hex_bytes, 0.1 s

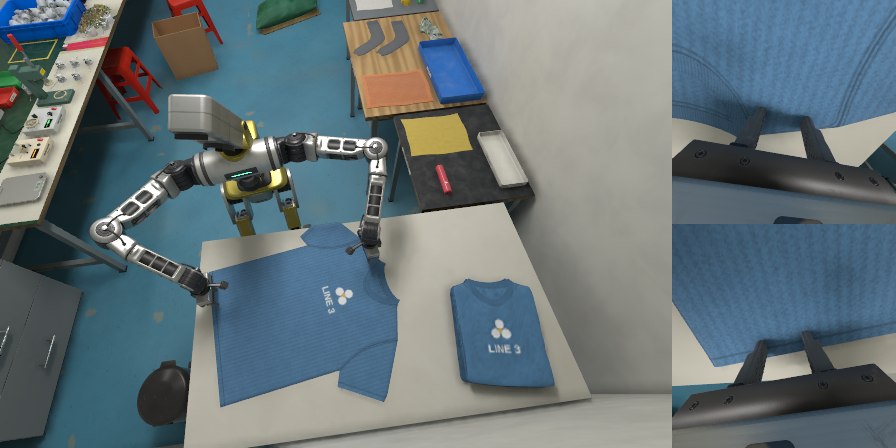R -523 1182 333, 0 100 0, 27 0 -96, 49. L 77 1183 501, 0 100 0, -27 0 96, 50. Base. Camera 1981, -4 88 48, 100 4 0

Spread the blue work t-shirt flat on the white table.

8008008008008008008DE8018038148008008008C8800800800
